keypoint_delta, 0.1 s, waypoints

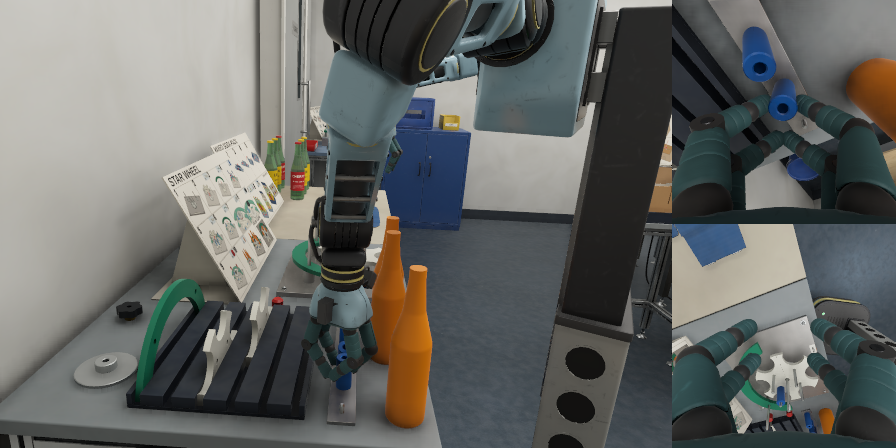R 129 214 1296, 4 100 2, 92 -3 -38, 46, tips 18 -31 131, 19 31 131, -19 31 130, -19 -31 130. L 18 395 594, 0 100 0, 84 0 -54, 16, tips 19 15 130, 19 -17 131, -19 -6 127, -19 5 127. Base. Camera 426, 1 29 96, 100 -4 0

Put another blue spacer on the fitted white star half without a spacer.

R500500500496500502505500499t500500500i500500500m500500500r500500500 L487446508486499508512499492t500489496i500518493m500507497r500493497 B500500500
